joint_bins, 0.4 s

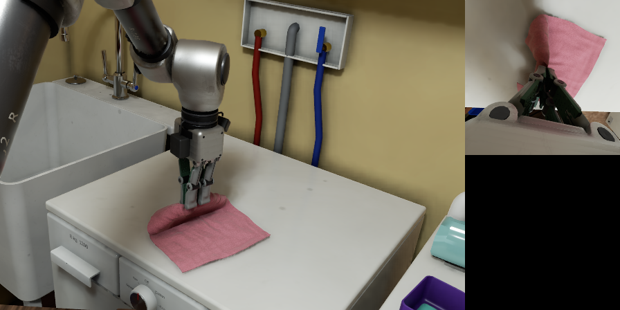R joints -78 35 95 0 50 40, 447 485 69, 0 0 -100, 62 -78 0, 2. Camera 481 -302 524, 3 91 -42, 100 0 8

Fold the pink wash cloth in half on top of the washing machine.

146 120 152 128 111 110 0
